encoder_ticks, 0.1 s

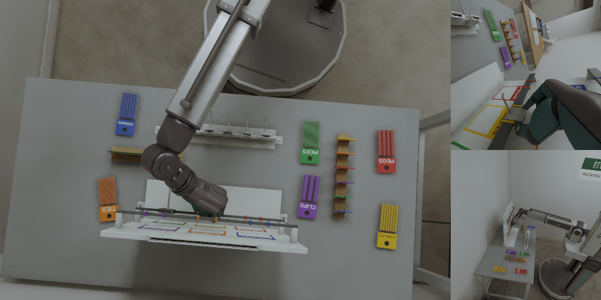R joints 9 86 219 50 -76 -136, 813 34 947, 58 17 -80, -28 96 0, 8, tips 15 25 122, 15 64 122, 7 33 70, -8 29 65, -17 31 57. Torso joints 668. Base. Camera 757 50 2066, -9 -3 -99, -34 94 0
2145,3023,219,2622,1178,501,8,15,25,122,15,64,122,7,33,70,-8,29,65,-17,31,57,668,0,0,2048

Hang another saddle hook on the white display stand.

2144,3022,218,2618,1183,499,9,15,26,122,16,65,122,7,33,70,-8,29,64,-16,31,57,668,0,0,2048
